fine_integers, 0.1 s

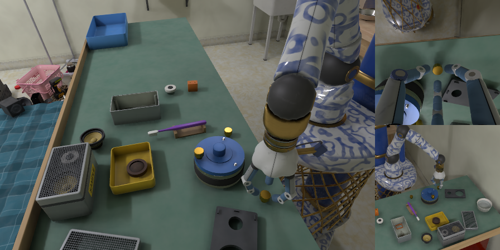R 415 213 926, -1 1 -100, 70 71 1, 34, tips 0 -25 146, 21 12 147, -22 13 147. Base. Camera 684 469 1413, -24 -72 -65, -94 35 -4
41546,21252,92620,-11885,-28964,-174,3424,0,-2525,14620,2135,1243,14686,-2187,1292,14651,0,0,0

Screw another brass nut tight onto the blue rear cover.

41594,21250,90898,-11900,-28950,-174,3464,0,-2487,14617,2089,1194,14627,-2151,1235,14637,-17,-3,0
